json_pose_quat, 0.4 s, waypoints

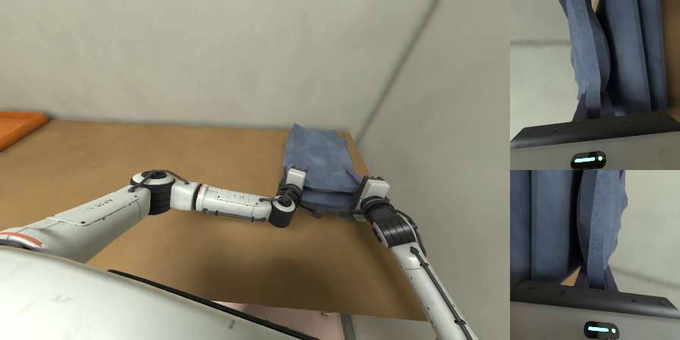R 615 -206 877, 93 13 -35, 35 5 94, 16. L 597 -47 877, 91 -23 -34, -35 0 -94, 15. Base. Head 15 48. Camera 146 21 1344, 65 17 -74, 26 -97 0
{"right": {"position": [0.615, -0.206, 0.877], "rotation": [0.372, 0.541, 0.621, 0.430], "gripper": 0.016}, "left": {"position": [0.597, -0.047, 0.877], "rotation": [0.336, -0.529, 0.624, -0.467], "gripper": 0.015}, "base": [0.000, 0.000, 0.000], "head": [0.262, 0.836]}

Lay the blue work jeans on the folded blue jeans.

{"right": {"position": [0.616, -0.206, 0.884], "rotation": [0.370, 0.538, 0.623, 0.432], "gripper": 0.034}, "left": {"position": [0.596, -0.047, 0.880], "gripper": 0.008}, "head": [0.260, 0.836]}
